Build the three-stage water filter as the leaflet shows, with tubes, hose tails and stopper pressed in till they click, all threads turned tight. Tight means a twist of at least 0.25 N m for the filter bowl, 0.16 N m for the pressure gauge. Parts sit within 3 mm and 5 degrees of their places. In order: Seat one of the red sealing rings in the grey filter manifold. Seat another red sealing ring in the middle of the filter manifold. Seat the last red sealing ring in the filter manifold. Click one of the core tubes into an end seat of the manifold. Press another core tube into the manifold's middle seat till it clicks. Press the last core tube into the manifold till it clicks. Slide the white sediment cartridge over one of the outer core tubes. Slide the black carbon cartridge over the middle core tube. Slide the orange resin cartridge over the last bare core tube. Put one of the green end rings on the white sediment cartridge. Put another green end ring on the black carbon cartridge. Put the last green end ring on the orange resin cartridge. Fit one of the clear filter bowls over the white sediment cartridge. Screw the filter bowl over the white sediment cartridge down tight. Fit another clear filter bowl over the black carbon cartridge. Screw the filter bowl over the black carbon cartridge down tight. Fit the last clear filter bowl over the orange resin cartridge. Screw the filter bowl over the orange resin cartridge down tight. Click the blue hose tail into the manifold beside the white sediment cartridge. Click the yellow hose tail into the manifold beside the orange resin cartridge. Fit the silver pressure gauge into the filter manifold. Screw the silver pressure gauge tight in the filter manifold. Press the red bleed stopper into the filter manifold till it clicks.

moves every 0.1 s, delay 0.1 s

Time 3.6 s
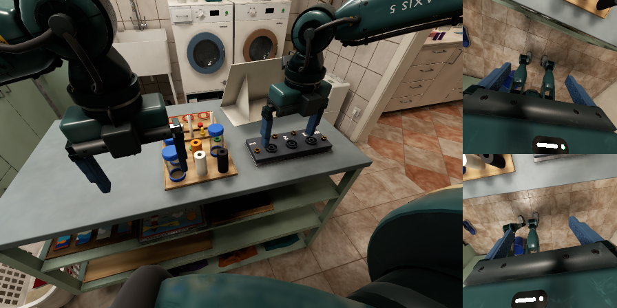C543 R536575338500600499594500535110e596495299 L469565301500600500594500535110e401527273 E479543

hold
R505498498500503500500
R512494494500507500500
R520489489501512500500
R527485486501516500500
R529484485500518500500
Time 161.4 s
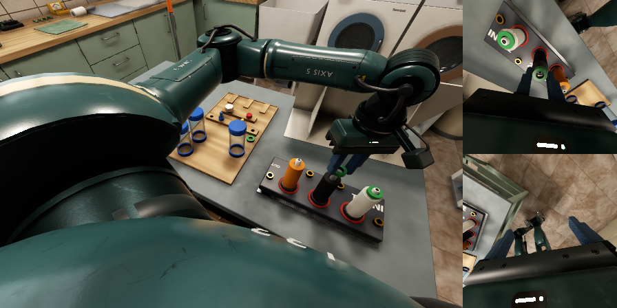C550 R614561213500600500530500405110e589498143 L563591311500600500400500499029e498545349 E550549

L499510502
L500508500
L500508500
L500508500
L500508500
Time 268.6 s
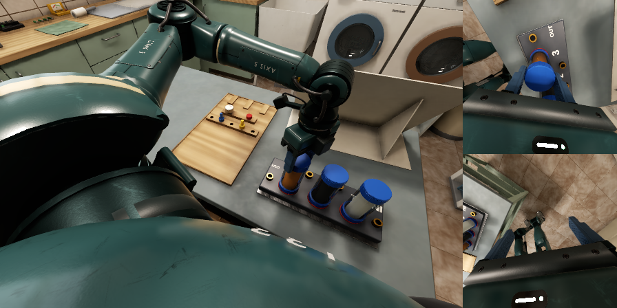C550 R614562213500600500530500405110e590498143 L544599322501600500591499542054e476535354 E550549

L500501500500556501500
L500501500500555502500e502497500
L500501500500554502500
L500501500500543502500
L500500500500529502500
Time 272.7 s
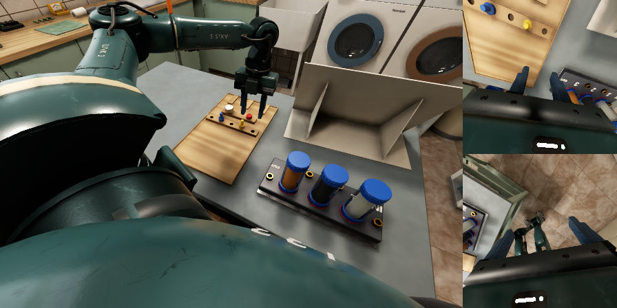C550 R614562213500600500530500405110e590498143 L518599372496599488594500466044e450537351 E550549

L469512536497481501496
L469513536497481500500
L470515535498481500497
L472518532498483500500
L477520527498486500500
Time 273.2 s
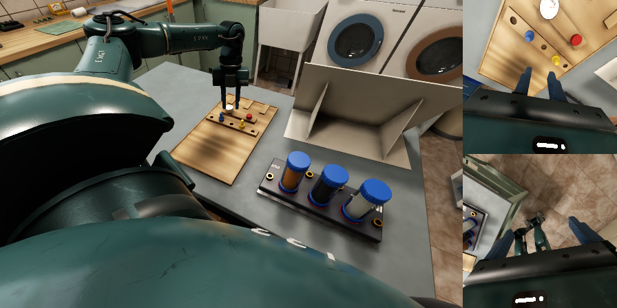C550 R614562213500600500530500405110e590498143 L500607393501598482600500504033e447541351 E550549

L485520518499491500500
L492516509500495500500
L498509503
hold
hold
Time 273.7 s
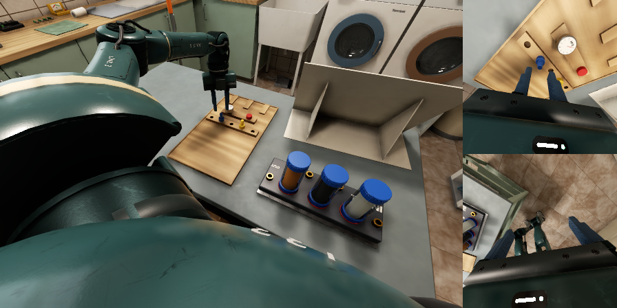C550 R614562213500600500530500405110e590498143 L495615400503598480599500516033e449543351 E550549

hold
hold
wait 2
L499506499
L498512499
L498517499
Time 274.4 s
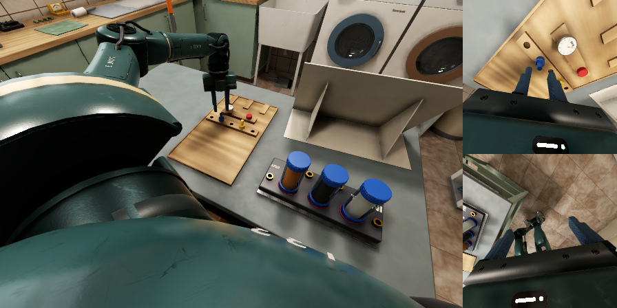C550 R614562213500600500530500405110e590498143 L494617400503598481599500516033e449544351 E550549

L500516500
L500513500
L500510500
hold
hold
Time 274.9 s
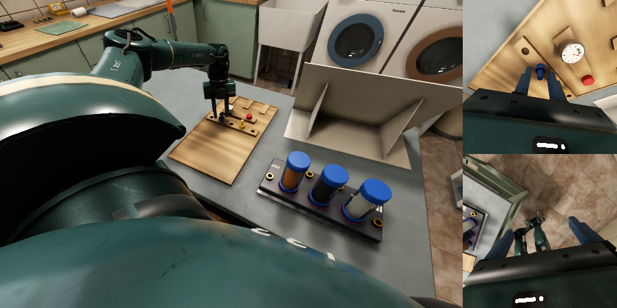C550 R614562213500600500530500405110e590498143 L494623399503598481599500516033e451546351 E550549

L500500500
L500500500500500500467
hold
hold
hold
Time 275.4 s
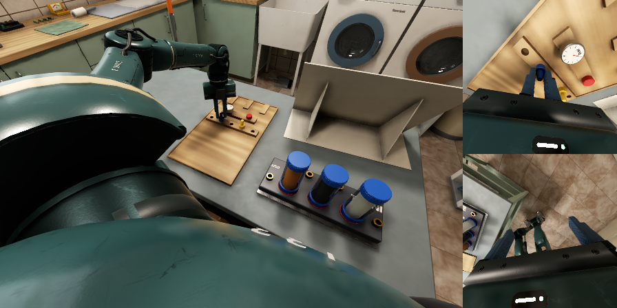C550 R614562213500600500530500405110e590498143 L494623399503598481599500516012e451546351 E550549

hold
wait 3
L500493500
L500485499
L502475498500501500500
L505468496500502500500e495486500
